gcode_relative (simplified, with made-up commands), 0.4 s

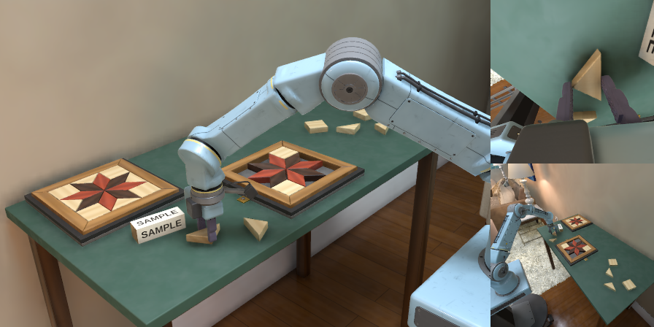R 571 350 26, 0 0 -100, 97 -25 0, 40. Base. Camera -182 957 659, 65 -62 -44, -70 -71 -4

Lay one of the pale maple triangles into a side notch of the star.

G91 G1 X0.5 Y-0.5 Z2.0 A0.0 B0.0 C0.0 S32.0
